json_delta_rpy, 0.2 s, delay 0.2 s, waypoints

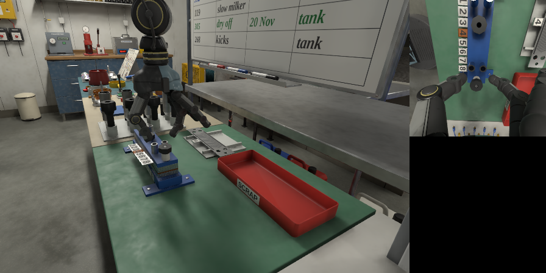R 639 -87 145, 0 1 -100, 99 -14 0, 48, tips 0 -36 176, 30 125 157, 0 35 178, -30 125 157. Base. Camera 386 -614 380, 56 73 -40, 80 -60 1

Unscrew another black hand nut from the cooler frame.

{"arm": {"position": {"x": -4.4, "y": -36.0, "z": -22.8}, "rotation": {"roll": -0.5, "pitch": -0.2, "yaw": -0.8}, "grip": 0.32, "thumb": {"thumb_x": 0.0, "thumb_y": 0.1, "thumb_z": 0.7}, "index": {"index_x": 0.0, "index_y": -0.8, "index_z": 0.0}, "middle": {"middle_x": 0.0, "middle_y": -0.4, "middle_z": -0.1}, "ring": {"ring_x": 0.0, "ring_y": -0.4, "ring_z": 0.5}}, "base": {"forward": 0.1, "left": 0.0, "turn_left": 0.0}}
